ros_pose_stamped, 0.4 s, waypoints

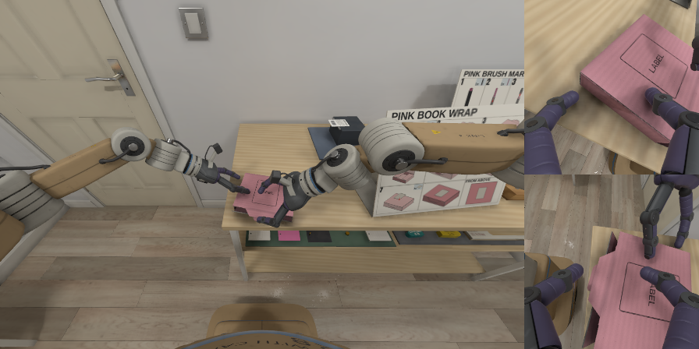R 380 3 74, 14 68 -72, 99 -2 17, 66, tips 0 -41 142, 0 41 143. L 491 70 35, 15 -76 -64, -87 -40 27, 79, tips 0 48 146, 0 -48 147. Base. Head 0 46. Camera 112 0 469, 69 0 -72, 0 -100 0
right_pose: {position: {x: 0.3798, y: 0.0028, z: 0.0741}, orientation: {x: -0.640, y: -0.671, z: -0.317, w: 0.200}}
right_gripper: {position: 0.0658}
right_thumb: {thumb_x: 0.0000, thumb_y: -0.0410, thumb_z: 0.1423}
right_index: {index_x: 0.0000, index_y: 0.0414, index_z: 0.1426}
left_pose: {position: {x: 0.4905, y: 0.0699, z: 0.0352}, orientation: {x: 0.791, y: -0.439, z: 0.277, w: 0.325}}
left_gripper: {position: 0.0791}
left_thumb: {thumb_x: 0.0000, thumb_y: 0.0482, thumb_z: 0.1463}
left_index: {index_x: 0.0000, index_y: -0.0475, index_z: 0.1466}
base: {forward: 0.0000, left: 0.0000, turn_left: 0.000}
head: {pan: -0.002, tilt: 0.801}

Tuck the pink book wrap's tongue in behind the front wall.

right_pose: {position: {x: 0.4094, y: -0.0042, z: 0.0605}, orientation: {x: -0.675, y: -0.638, z: -0.234, w: 0.288}}
right_gripper: {position: 0.0659}
right_thumb: {thumb_x: 0.0000, thumb_y: -0.0412, thumb_z: 0.1423}
right_index: {index_x: 0.0000, index_y: 0.0414, index_z: 0.1425}
left_pose: {position: {x: 0.4900, y: 0.0699, z: 0.0284}, orientation: {x: 0.791, y: -0.446, z: 0.279, w: 0.313}}
left_gripper: {position: 0.0644}
left_thumb: {thumb_x: 0.0000, thumb_y: 0.0444, thumb_z: 0.1462}
left_index: {index_x: 0.0000, index_y: -0.0475, index_z: 0.1465}
base: {forward: 0.0001, left: -0.0001, turn_left: 0.000}
head: {pan: 0.001, tilt: 0.801}
